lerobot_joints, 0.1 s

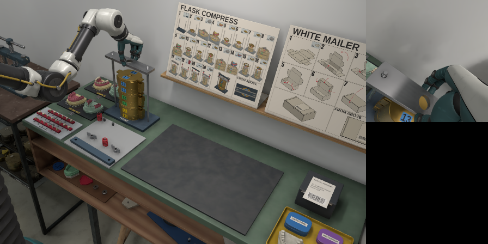R joints 43 19 77 9 -84 10, 618 -403 275, -1 0 -100, 96 -29 -1, 42, tips 15 18 124, 24 75 125, 6 75 125, -10 43 56, -22 41 51. Torso joints 452. Base. Camera -558 -965 934, 78 22 -59, 30 -95 5
{"j1.pos": 43.5, "j2.pos": 19.2, "j3.pos": 76.6, "j4.pos": 9.0, "j5.pos": -84.4, "j6.pos": 9.9, "grip.pos": 44, "thumb_x.pos": 14.7, "thumb_y.pos": 17.7, "thumb_z.pos": 124.4, "index_x.pos": 24.2, "index_y.pos": 74.7, "index_z.pos": 125.2, "middle_x.pos": 5.9, "middle_y.pos": 74.8, "middle_z.pos": 125.5, "ring_x.pos": -10.1, "ring_y.pos": 43.0, "ring_z.pos": 55.7, "little_x.pos": -21.8, "little_y.pos": 41.5, "little_z.pos": 50.6, "t1.pos": 451.5, "forward.pos": 0.0, "left.pos": 0.0, "turn_left.pos": 0.0}

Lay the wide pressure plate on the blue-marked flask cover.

{"j1.pos": 43.1, "j2.pos": 19.1, "j3.pos": 76.5, "j4.pos": 9.0, "j5.pos": -84.0, "j6.pos": 10.0, "grip.pos": 29, "thumb_x.pos": 20.0, "thumb_y.pos": 62.6, "thumb_z.pos": 107.2, "index_x.pos": 21.7, "index_y.pos": 51.1, "index_z.pos": 118.3, "middle_x.pos": 5.2, "middle_y.pos": 52.0, "middle_z.pos": 117.1, "ring_x.pos": -10.2, "ring_y.pos": 43.3, "ring_z.pos": 55.5, "little_x.pos": -21.1, "little_y.pos": 40.6, "little_z.pos": 51.1, "t1.pos": 451.7, "forward.pos": 0.0, "left.pos": 0.0, "turn_left.pos": 0.0}
